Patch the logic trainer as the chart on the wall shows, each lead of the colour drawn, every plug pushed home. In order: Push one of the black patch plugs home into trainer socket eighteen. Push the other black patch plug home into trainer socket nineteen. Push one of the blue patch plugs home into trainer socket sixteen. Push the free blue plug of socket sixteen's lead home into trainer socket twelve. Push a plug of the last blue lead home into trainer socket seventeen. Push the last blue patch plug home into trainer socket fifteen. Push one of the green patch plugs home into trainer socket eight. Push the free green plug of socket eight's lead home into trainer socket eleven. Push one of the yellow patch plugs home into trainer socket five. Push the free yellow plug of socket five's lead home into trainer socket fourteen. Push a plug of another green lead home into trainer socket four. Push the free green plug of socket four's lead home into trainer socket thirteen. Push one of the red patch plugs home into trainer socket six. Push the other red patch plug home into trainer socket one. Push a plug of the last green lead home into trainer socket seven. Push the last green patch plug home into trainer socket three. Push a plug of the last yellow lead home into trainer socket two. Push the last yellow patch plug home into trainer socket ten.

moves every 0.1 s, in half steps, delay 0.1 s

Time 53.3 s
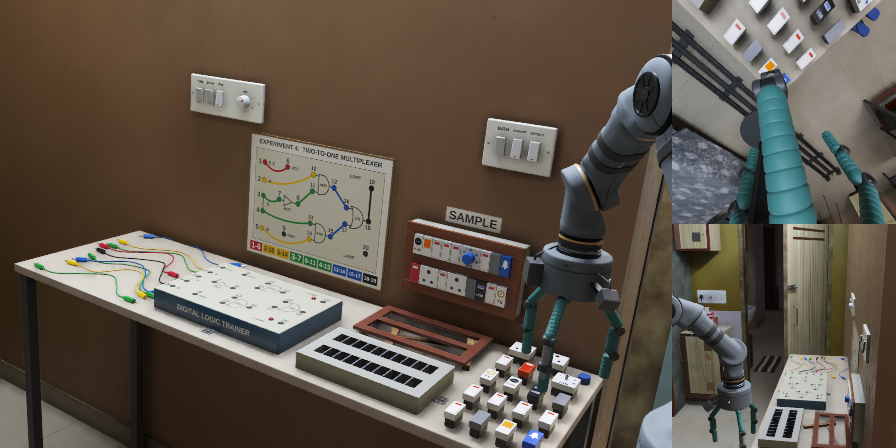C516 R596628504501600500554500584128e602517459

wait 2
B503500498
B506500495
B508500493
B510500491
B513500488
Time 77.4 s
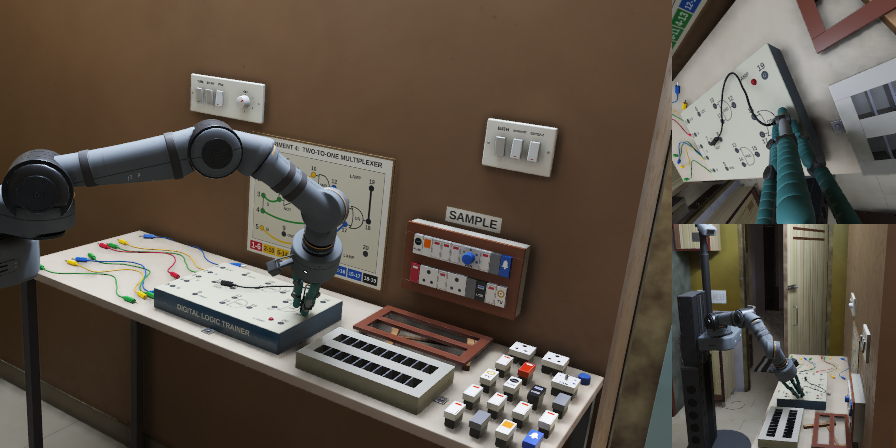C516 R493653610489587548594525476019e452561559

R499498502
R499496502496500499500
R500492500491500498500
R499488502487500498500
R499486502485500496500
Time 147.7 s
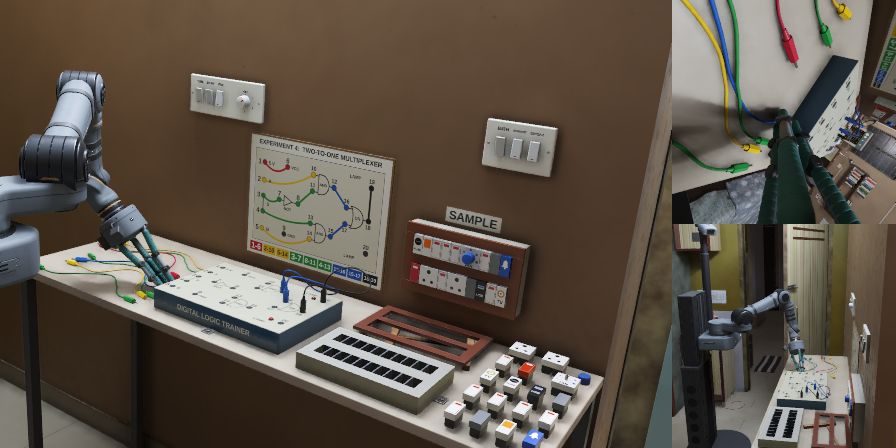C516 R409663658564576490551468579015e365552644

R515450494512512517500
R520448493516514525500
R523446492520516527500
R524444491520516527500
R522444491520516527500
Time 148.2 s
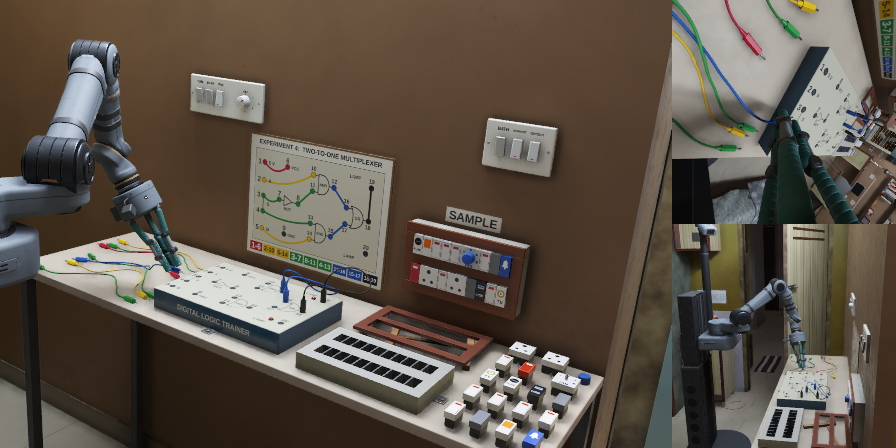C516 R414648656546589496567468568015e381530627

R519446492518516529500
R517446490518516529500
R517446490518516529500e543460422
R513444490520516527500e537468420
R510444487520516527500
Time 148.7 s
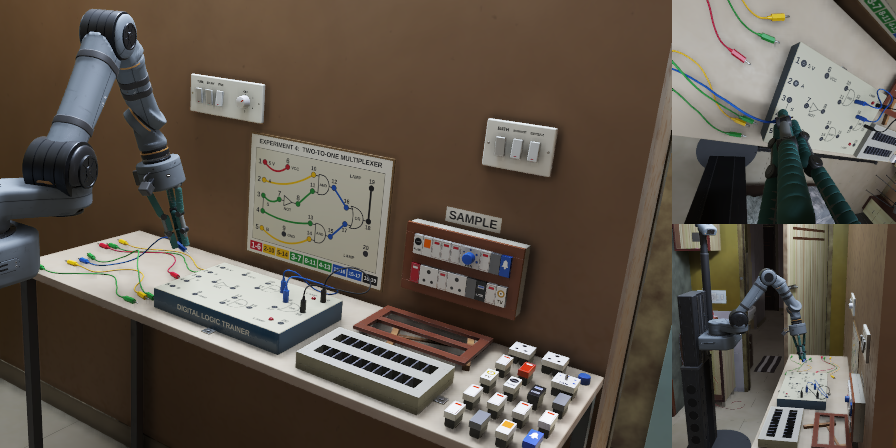C516 R419633653522597508583477551015e393517606

R507444488518516529500
R504446488518516529500
R502446487520514530500
R499444484520514530500
R498442483520516530500
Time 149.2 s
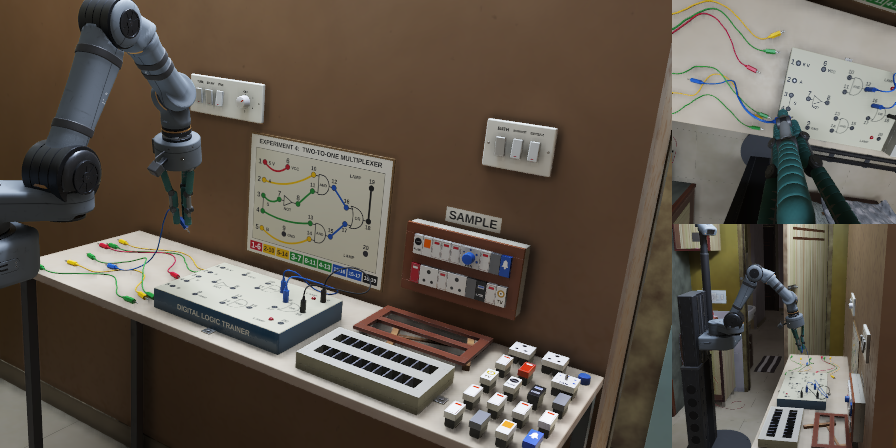C516 R420618649499597525593492535015e399512586

R496444485521516528500
R498444486521514528500
R499444484518514529500
R499442484518516529500
R499442484520516530500
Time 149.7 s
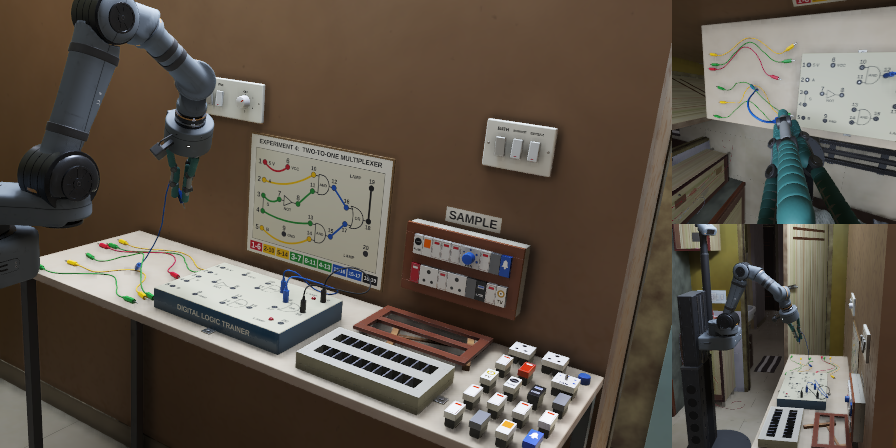C516 R419602644480588544597512521015e402510570

R499444484521514528500
R502444484521514528500
R511446478520514527500
R523452472516514525500
R541468466511510518500
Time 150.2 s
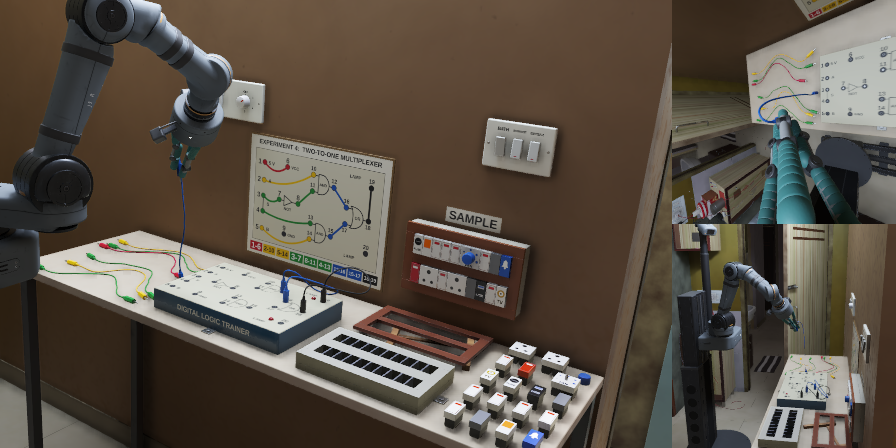C516 R420588640468572562594531512015e403509560

R559484462507504510500
R568498459
R570506460
R569508461
R572510461
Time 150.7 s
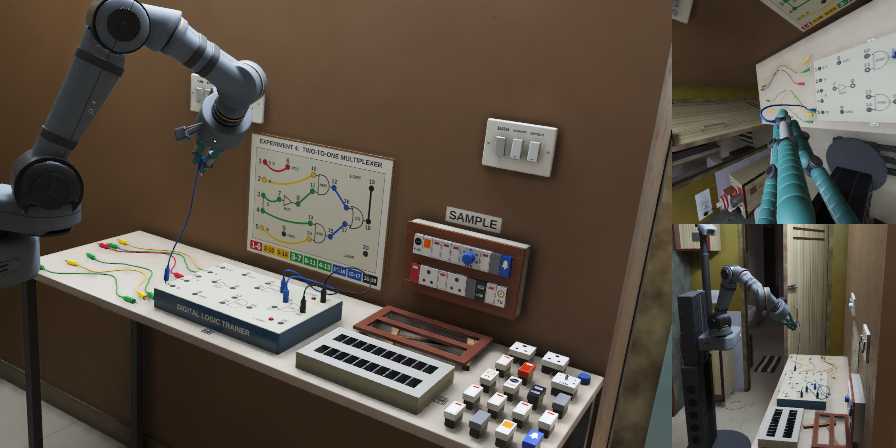C516 R437584628465565567591539510015e416514555

R572514461
R572518461
R576526459
R581534458
R583548462
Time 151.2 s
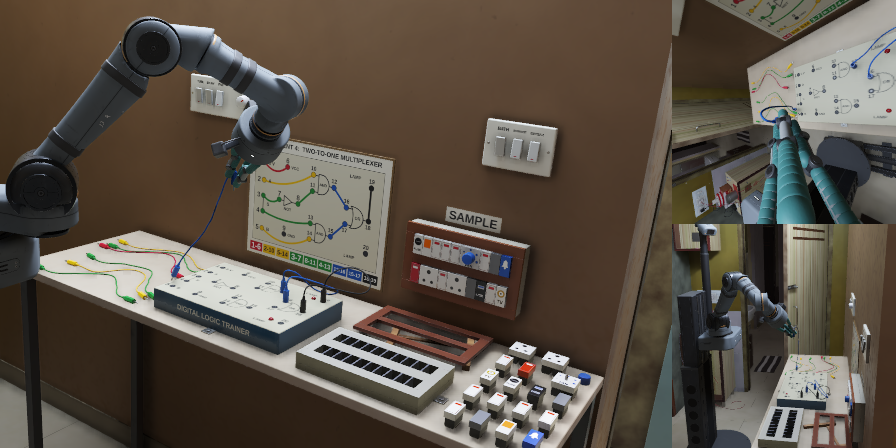C516 R455588618465565567591540510015e428521553

R578562469
R565578484
R552592497
R540600510
R528600519
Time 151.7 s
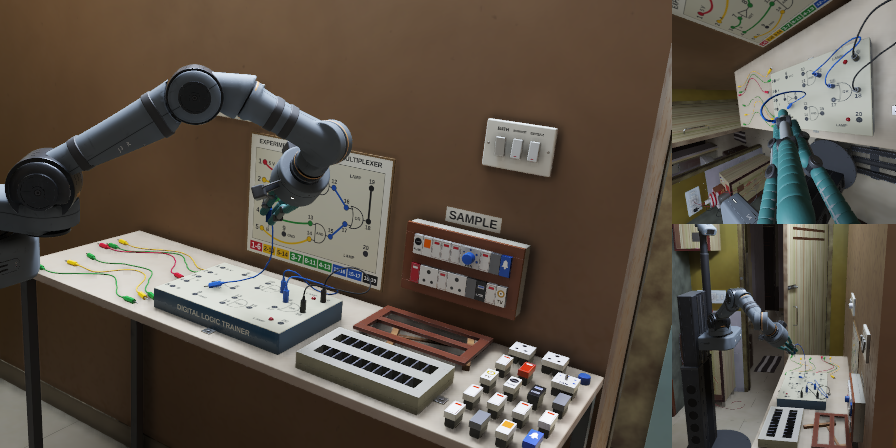C516 R475609611464565567591540510015e449544553

R518596519
R511586516
R507576510
R504570508
R502566504
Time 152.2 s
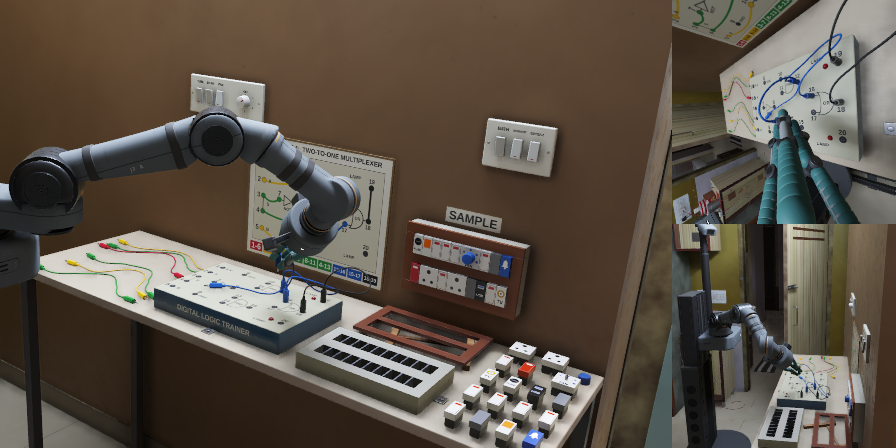C516 R479633615464565567591540510015e455559556

R502562501
R503548500
R500530500
R499514502
hold
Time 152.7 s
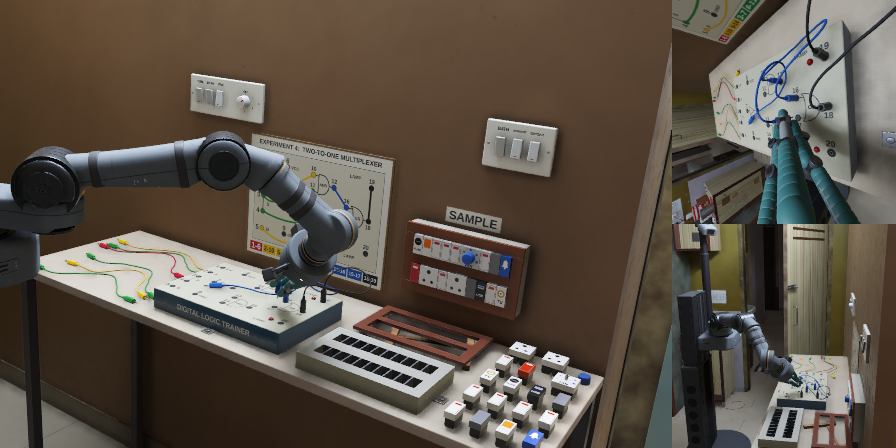C516 R480645615465565568591539510015e456566557

hold
hold
hold
R498504499
R495510496499502502500
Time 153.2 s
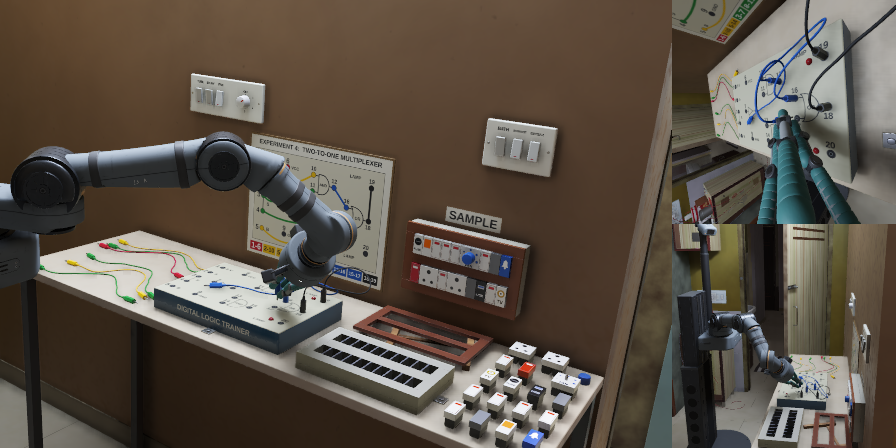C516 R479646616465565567591539509015e456566557

R494514495500502503500
R495516496
R498514496
R498512499
R500510500
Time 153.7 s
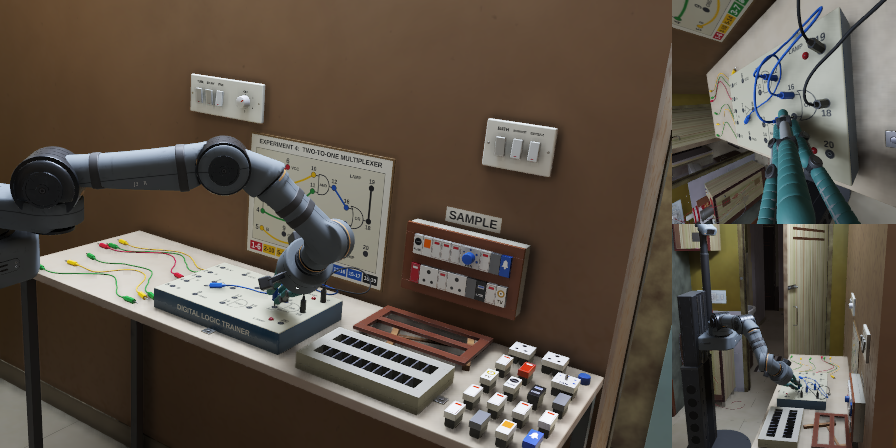C516 R478649615465564568591540509015e457568556

R500508500499500502500
R500506500
hold
hold
R500506500497500498500
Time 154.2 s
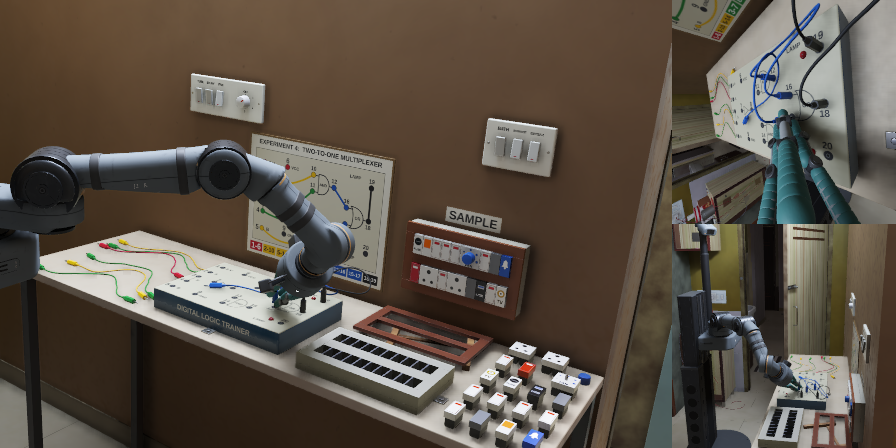C516 R478650615464564568591541509015e457570557

R500506500492500497500
R500508500486500492500
R500510500480500490500
R501510498478500489500e487468518
R500510497478498489500
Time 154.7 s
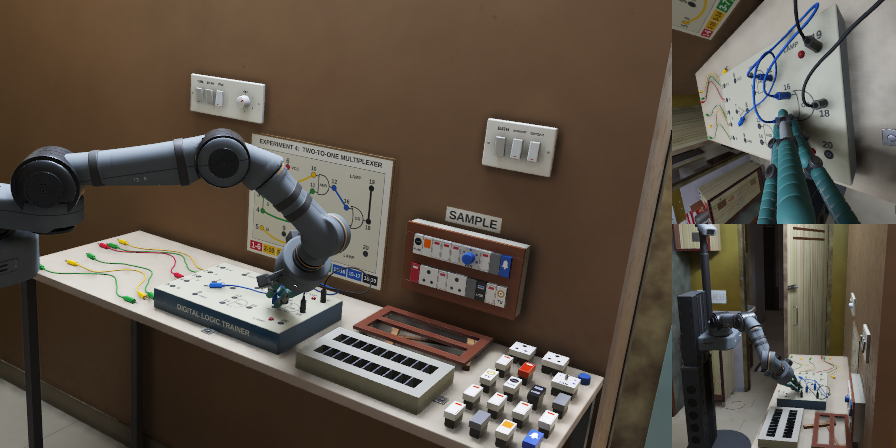C516 R478651615468572562593537505015e455562560

R501510496482500491500
R501512496486500495500
hold
hold
R501508496
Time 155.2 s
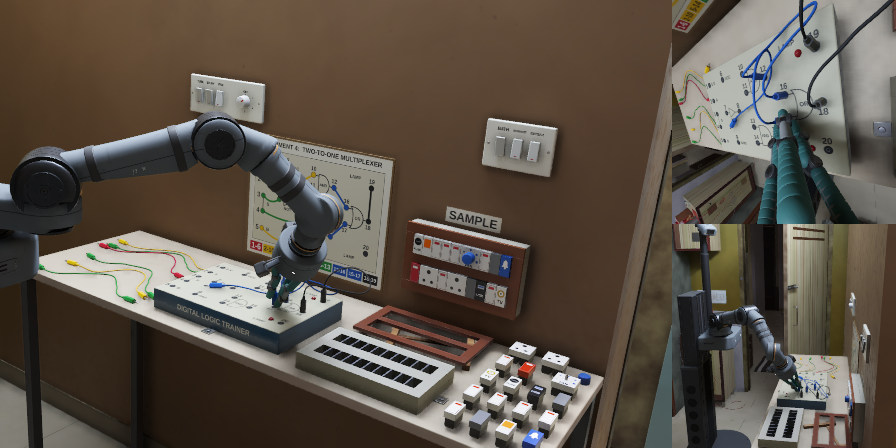C516 R478651615472579554595532501015e453558562

R500502497494500498510
R501500498491500496506
R500496500488500493500
R498494503480498490500
R498494503474498488500
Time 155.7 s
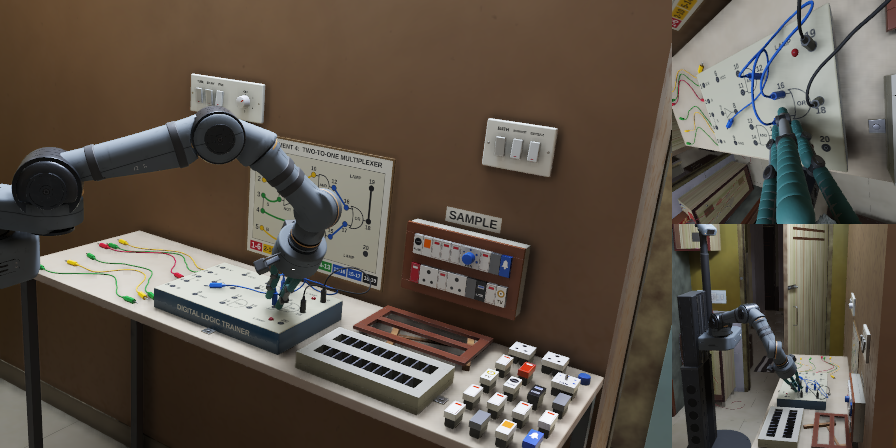C516 R478651615475584548596529499021e451553566

R496494505471498486500
R496492505468498483500
R497490508468498483500
R496490509468498483500
R497492508468498483500
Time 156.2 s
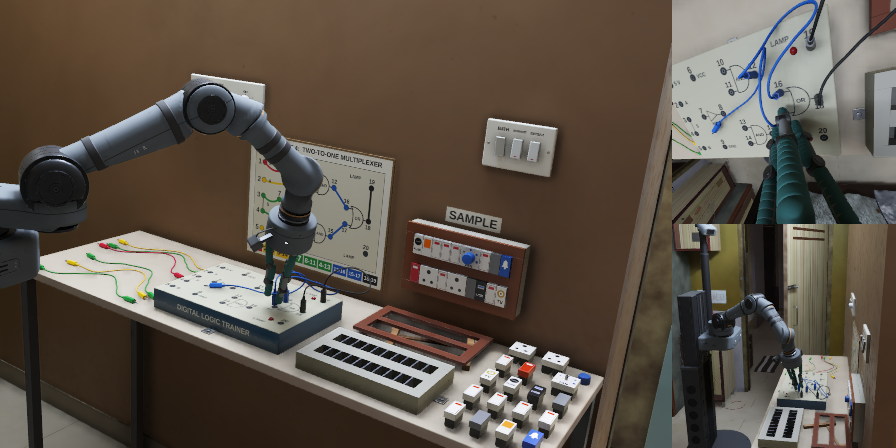C516 R478648616488597522599514495021e442543579

R497492508469498484500
R498492506475498486500
R498494503483498490500
R500496500489498494500
hold
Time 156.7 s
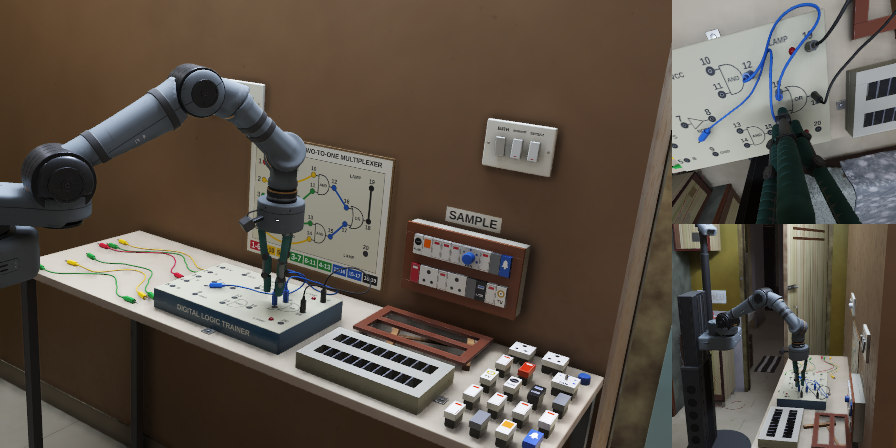C516 R477646618500600500600500495021e437540590

hold
R500502500500500500479
hold
hold
hold
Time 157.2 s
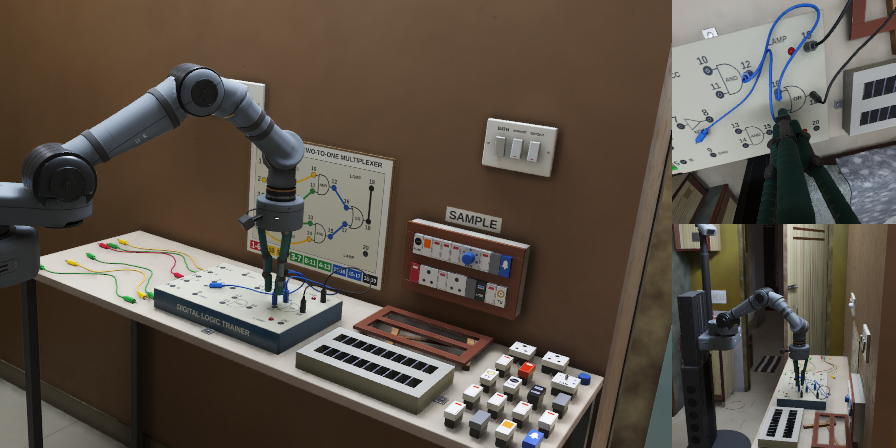C516 R477646618500600499600500495014e437541590

hold
hold
hold
hold
hold
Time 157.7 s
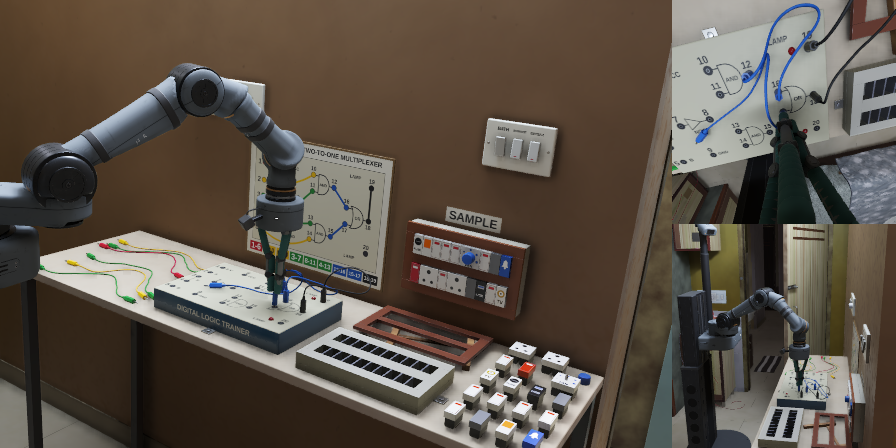C516 R477646618500600499600500496005e437541590

R498500499
R498502499
hold
R500504500
R500512500
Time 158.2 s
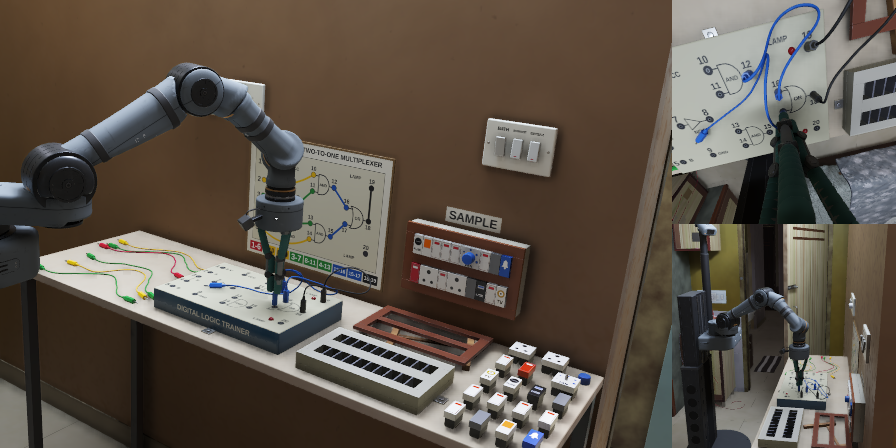C516 R477646618500600499600500495005e437541590

R500518500
R500526500
R500532500
R501536498
R501536498
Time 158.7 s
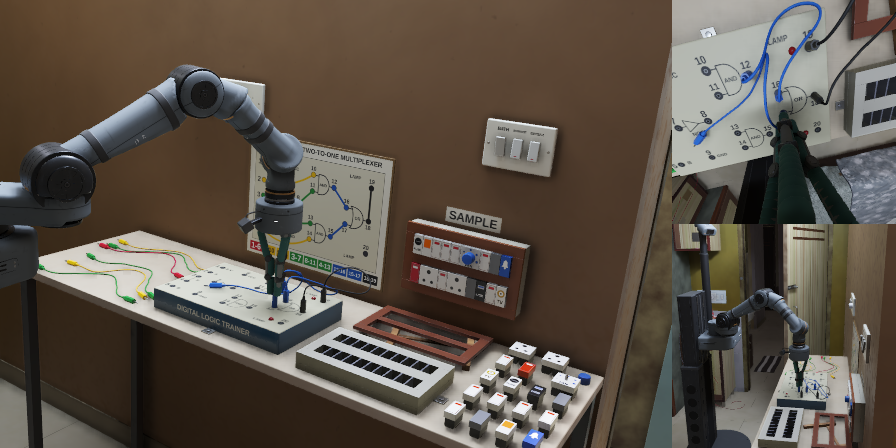C516 R477648618501600500600499495005e437542590

R501544498
R501550498
hold
hold
hold
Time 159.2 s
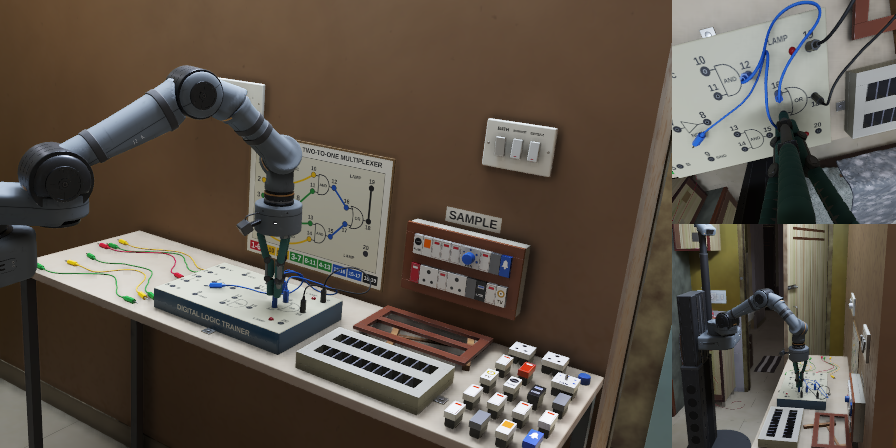C516 R477649618501600500600499495006e438542590

R500526500
R500510500498500503516
R500504500
R500502500
R500502500
hold
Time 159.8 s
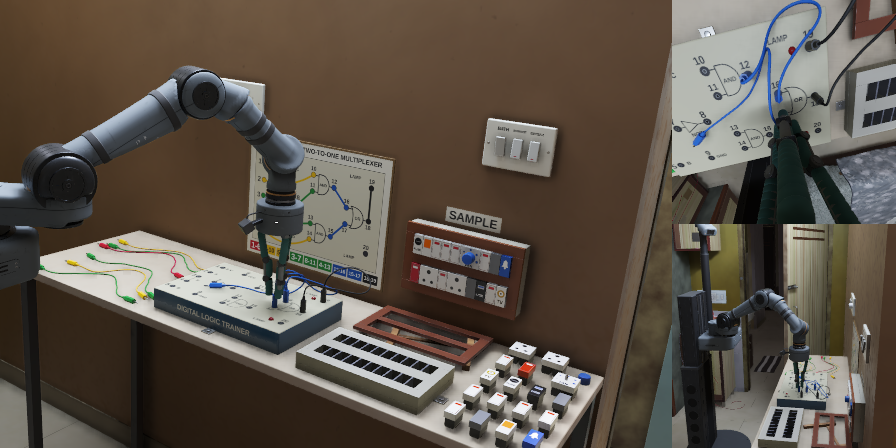C516 R477649618500600499600500495022e437542590

hold
R500498500
R501490498
R501480496
R502466494500500500503
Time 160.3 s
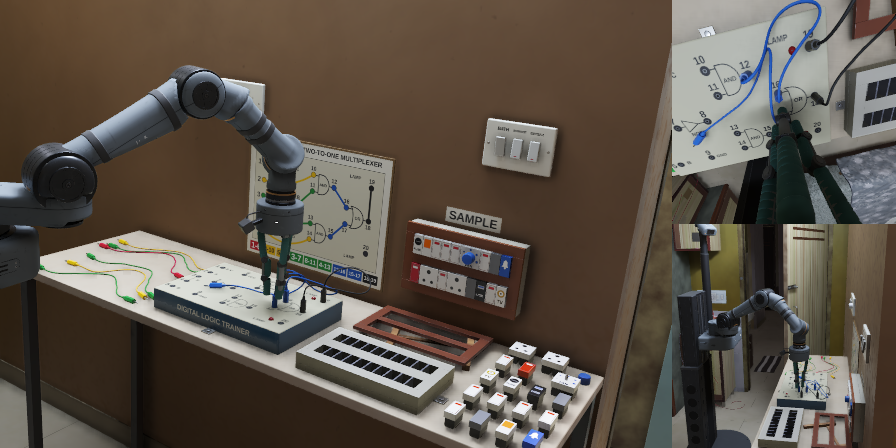C516 R477647617500600499600500495022e437541590

R504454495
R499438502502500501500
R493426510501500506500
R479430522501502516500
R465446534502504527500
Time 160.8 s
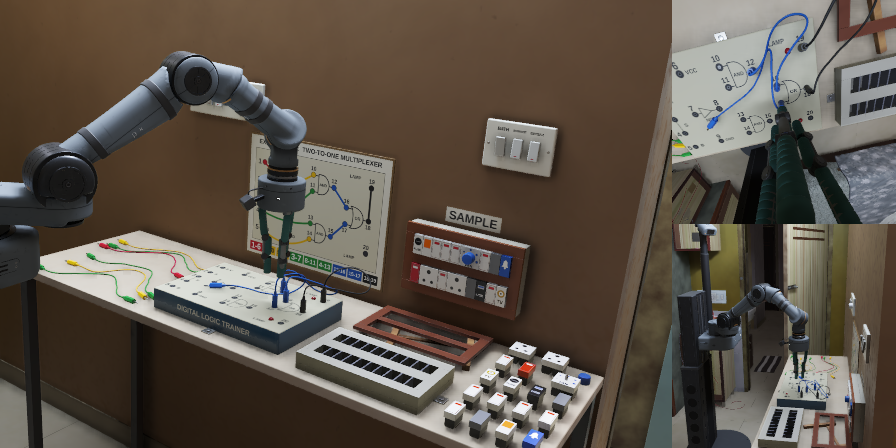C516 R477631618497600500600503495025e434534588

R457478538502504534500
R453506540502504537500
R452524541504506538500
R449528542504506538500
R448532543504506538500
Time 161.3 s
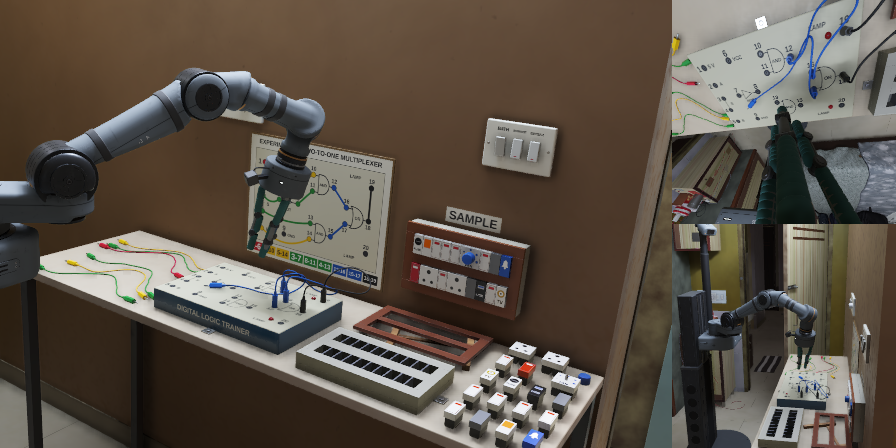C516 R465629628466594504594534491025e441549596

R448536543504504535500
R454544535503504530500
R462546527502504524500
R476538515502502517500
R487526510502502511500
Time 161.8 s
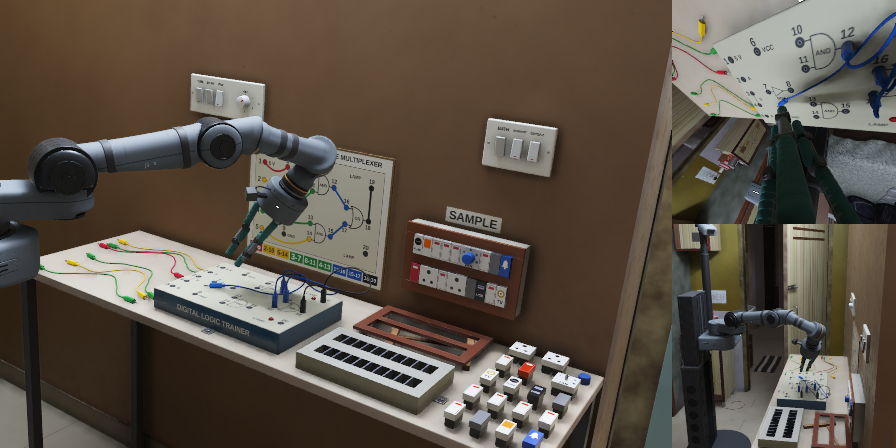C516 R453639638442581508580559488025e445574603

R495514504
hold
hold
R500500500
hold
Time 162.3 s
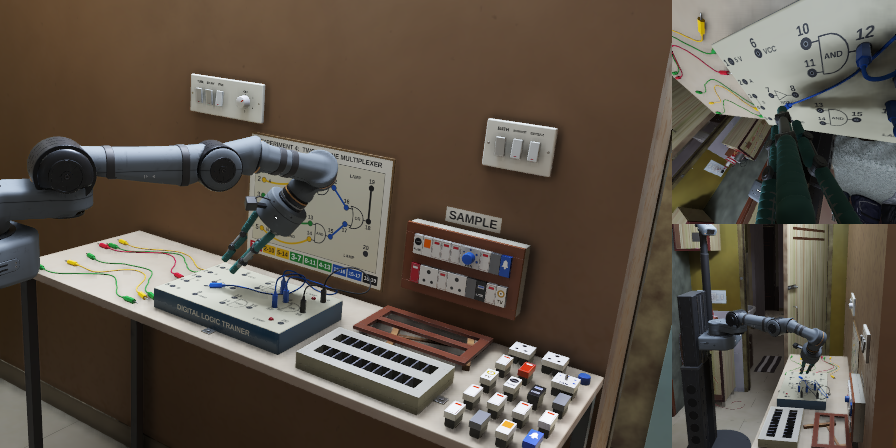C516 R452642639439579509578561488025e445579604

hold
R496504499498496499500
R488510499500494497500
R474520501499492494500
R466524499500492493500
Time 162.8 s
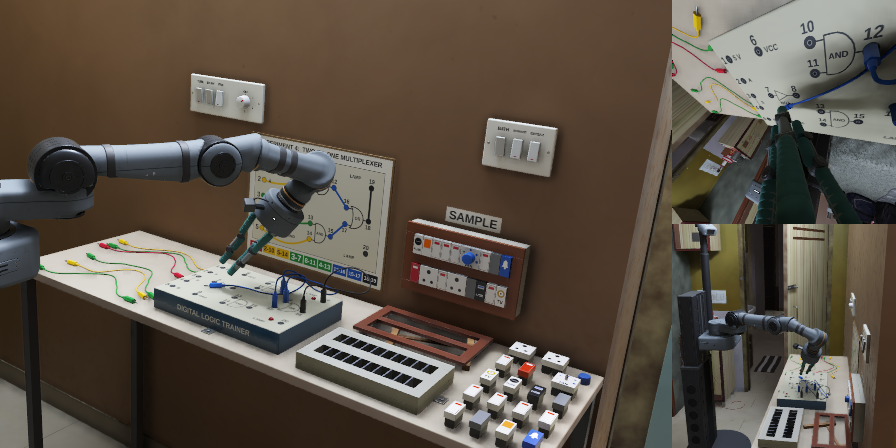C516 R449644639440580505579560491025e444572604

R468524499500494493500
R480524500501496496500
R490524500500496497500
R496522499
R497518500
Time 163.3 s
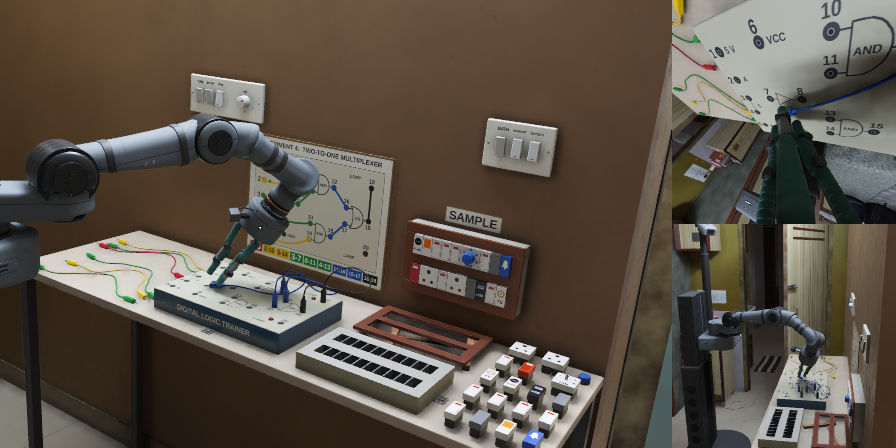C516 R443650639443582503582557495025e442566605

R500514500
R502508501
hold
R500500500
hold
R500502500500500500475
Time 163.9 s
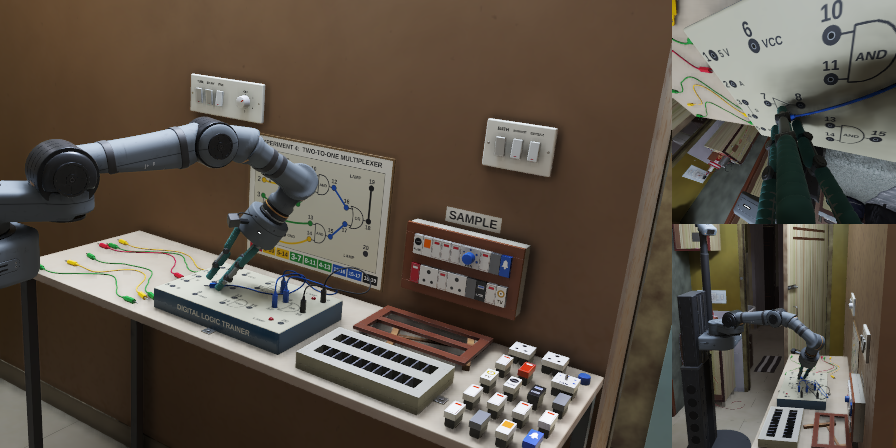C516 R443653639443582503582557495025e442567605

hold
R498502499
hold
hold
hold
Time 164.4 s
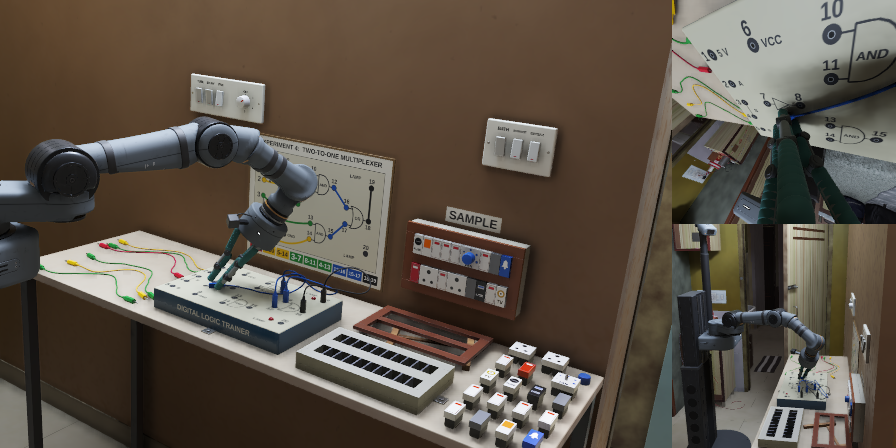C516 R443653638443582503582557495016e442567605

hold
hold
hold
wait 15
R500490500
R501478498
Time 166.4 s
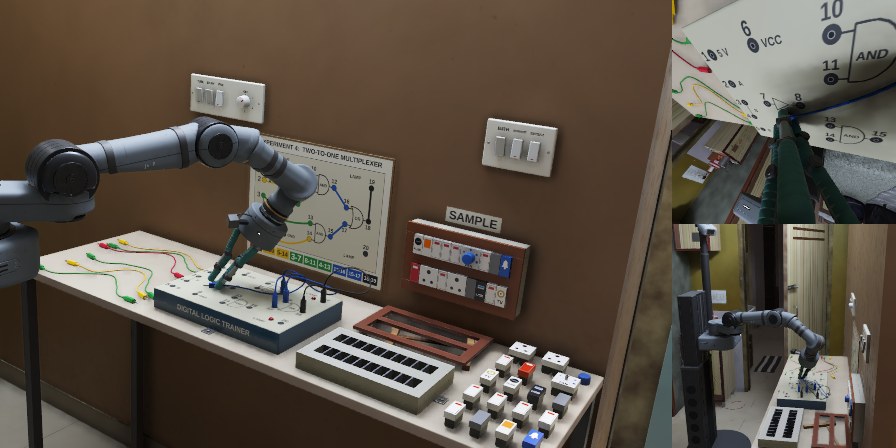C516 R443653638443582503582557495015e442567605

R502468497500502493500
R504462495498504486500
R504462491495506476500e472422481
R508466489493506470500
R508468486494508465500
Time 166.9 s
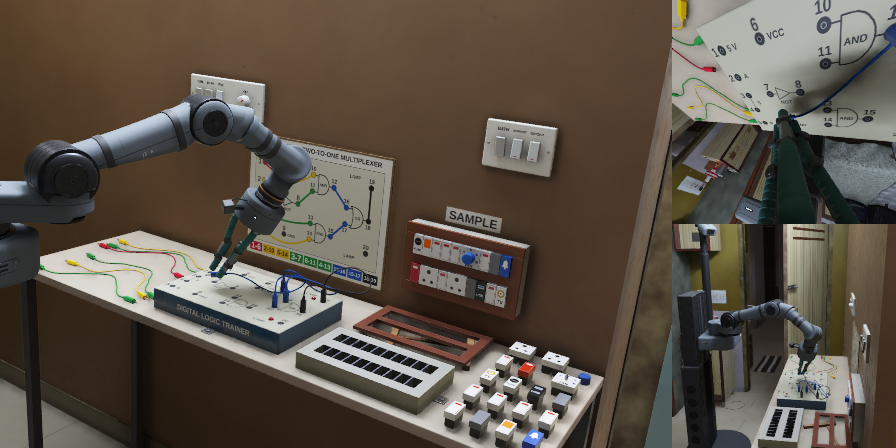C516 R444644637455589503589545491015e436549601

R508468486494508465500
R511470486492508464500
R512474484492508464500
R512478484494508465500
R513480482492508464500
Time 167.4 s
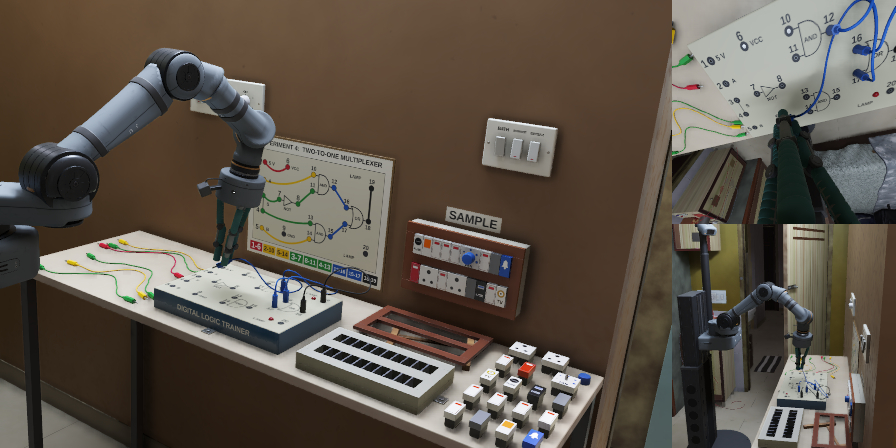C516 R447636633488599499598512482015e422531596

R514482481492508464500
R516484482492508464500
R518486479492508464500
R518490479492510464500
R518492479494510465500
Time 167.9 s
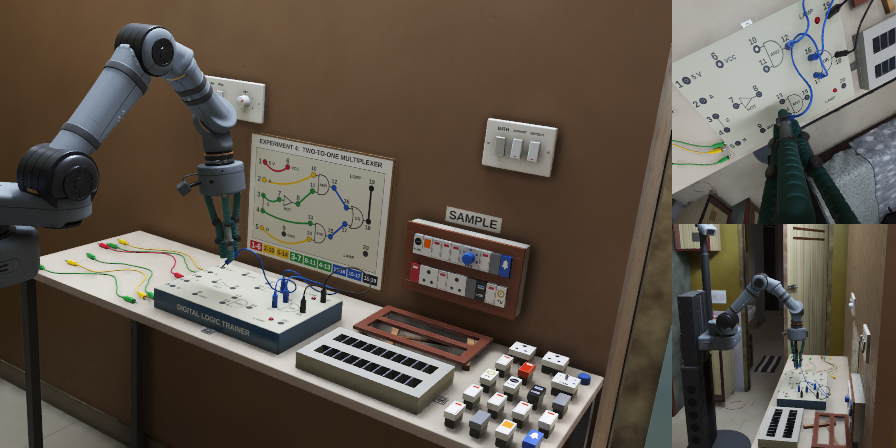C516 R451632627522597492594477475015e410523594

R520494477494508465500e473504502
R519494474493508462500
R519494474493510462500
R520492477493510462500
R520494477493510462500
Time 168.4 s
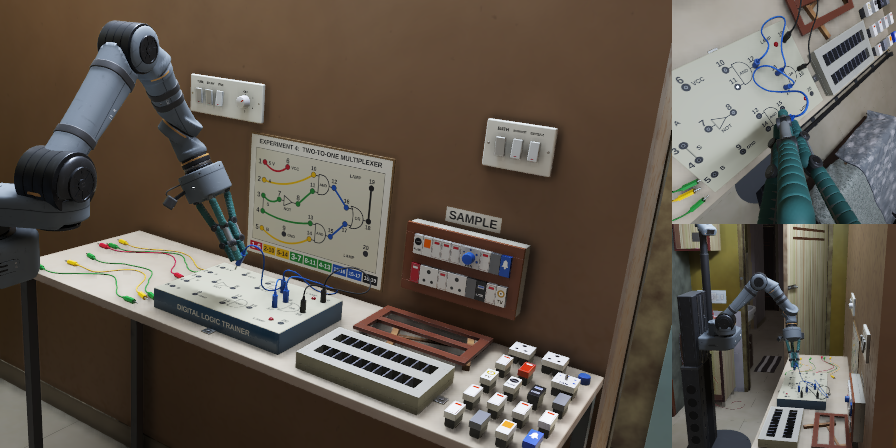C516 R456630622549586485581449471015e405524595

R520498477494508465500
R518506479494508468500
R513528482495506474500
R508550489497504480500
R504562495
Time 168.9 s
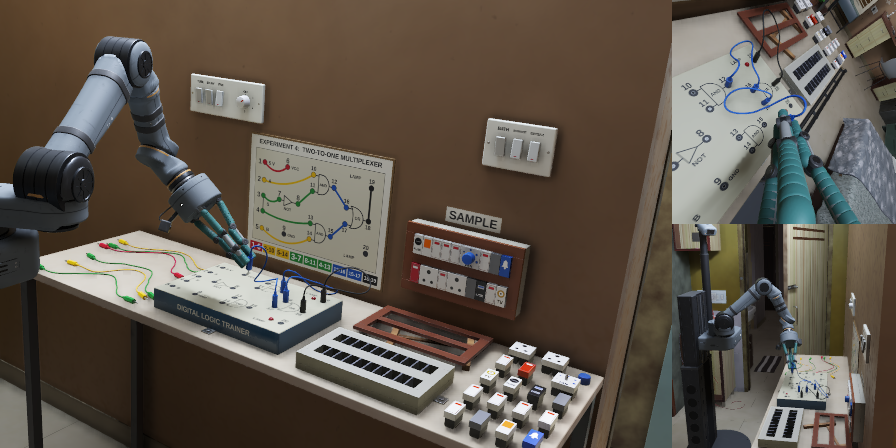C516 R461632616571566477559426469015e400533604

R501562498
R500548497
R500530497
R500514500
hold
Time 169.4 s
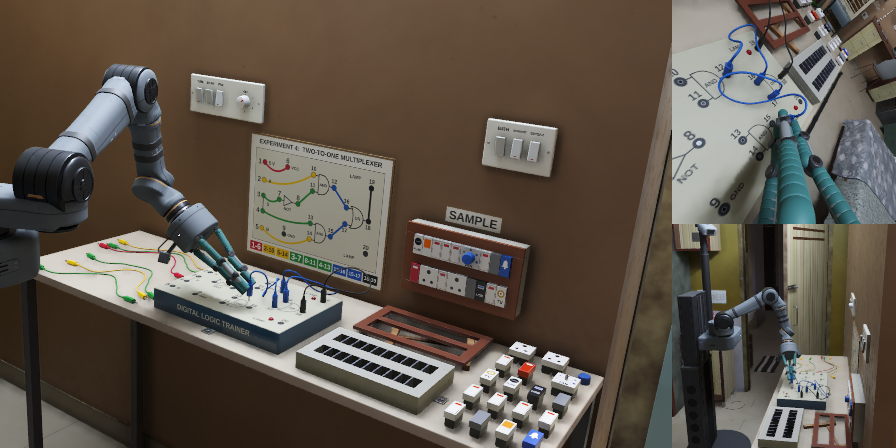C516 R461646616574563476556423469015e401546611

hold
hold
R500506500498500499500
R500514500
R500516503498498499500
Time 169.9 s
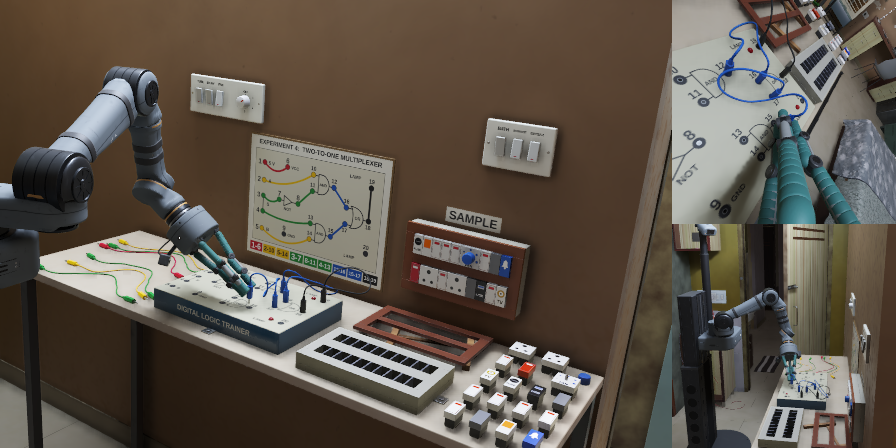C516 R461648616574563476556423470015e401547612

R500512503
R500510500
R500510500
hold
R500504500500500500500
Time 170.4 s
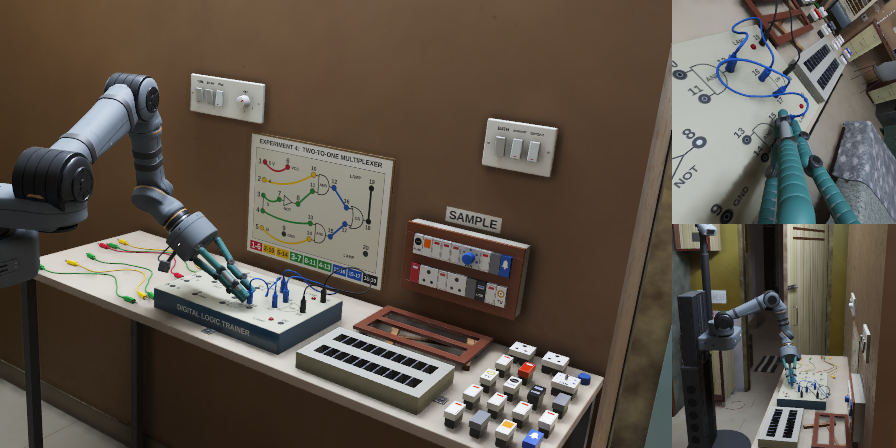C516 R461650616575562476555422470015e401550613

hold
hold
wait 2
R500504500501500506500
R500506500503500510500
R500506500505500514500
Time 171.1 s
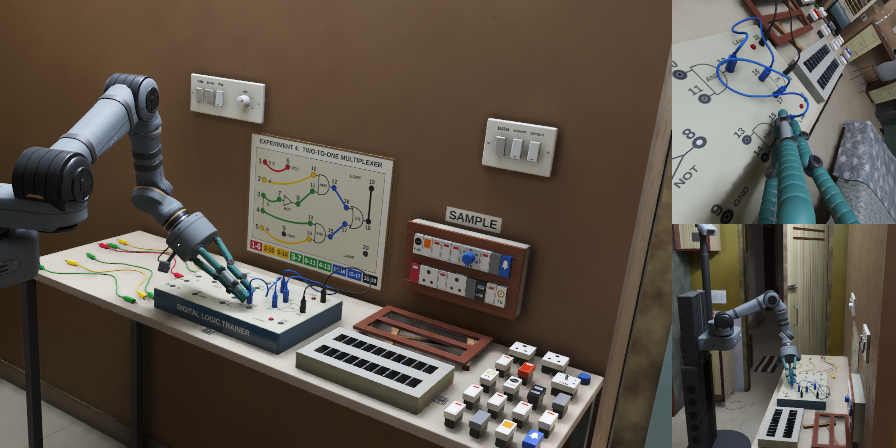C516 R461650616574563476556423470015e402549612

R500508500507500520500
R502508501506500525500
R500508503506498525500
R499506502507498520500
R498508503505498514500
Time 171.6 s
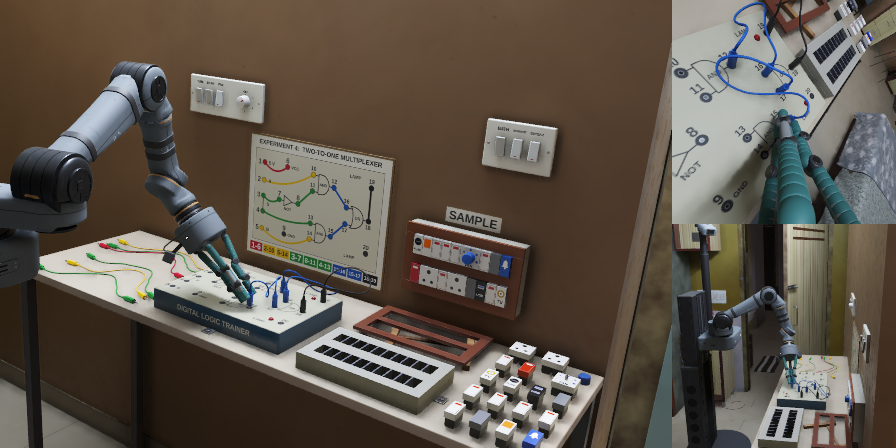C516 R462651616562576480569436466015e408541605

hold
hold
R499506502
R499502502501500506510
R500500503503500510506
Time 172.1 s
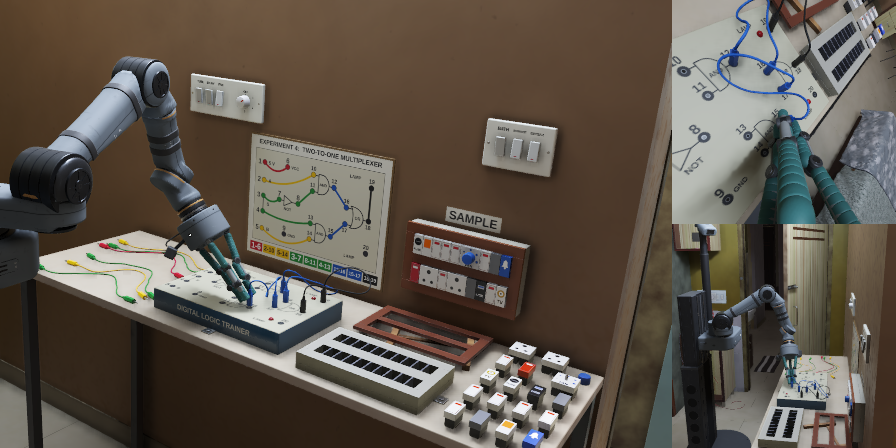C516 R461651616559579481571438465015e409540605

R502498501505500514500
R501494498507500520500
R500494500510500527500
R503494500508496529500
R507492498508492529500
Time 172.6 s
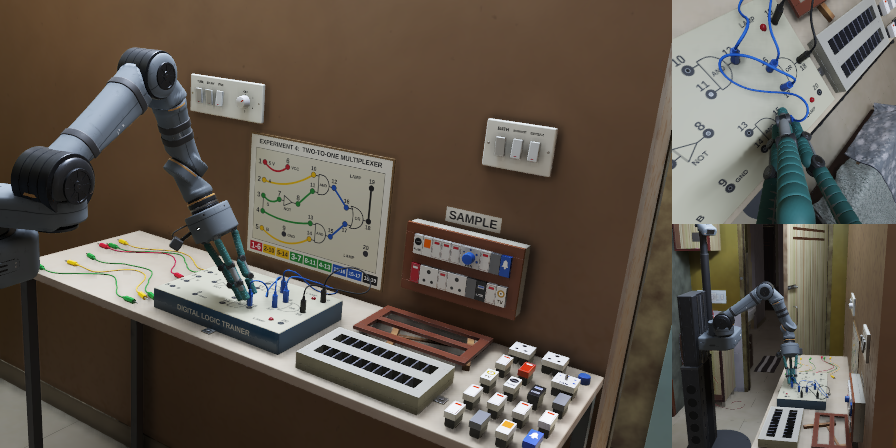C516 R461650616544589486581454462021e415533598

R507490498508490529500
R506488495507490528500
R506490495506492525500
R507492498508492523500
R504492498506492519500
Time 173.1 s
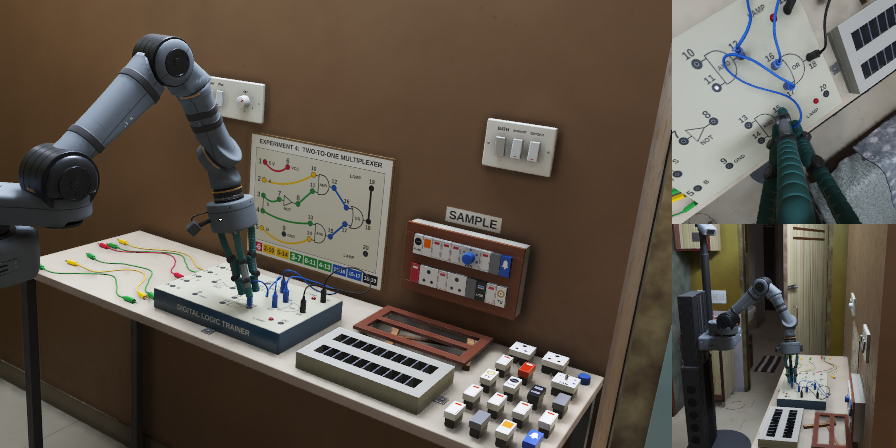C516 R463647615523597494591477466021e422528593

R503494500505494514500
R500498500504496508500
hold
R500500500500500500500
R500500500500500500479
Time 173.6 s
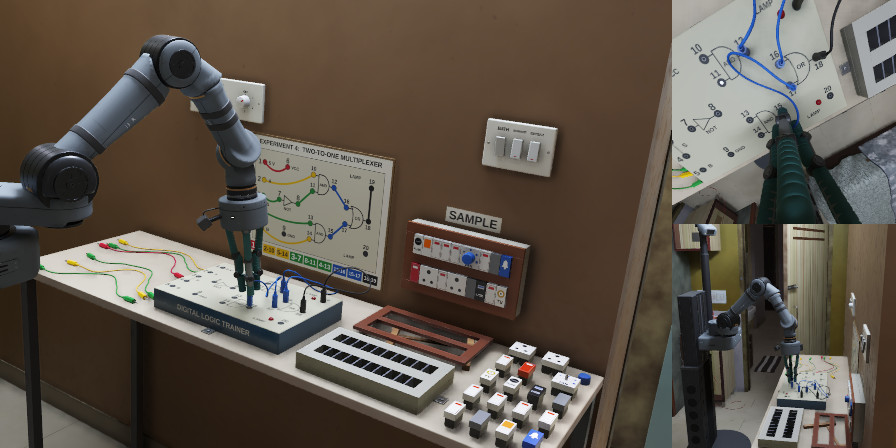C516 R463646614512599499595488470021e426529589

hold
R501502498
hold
hold
hold
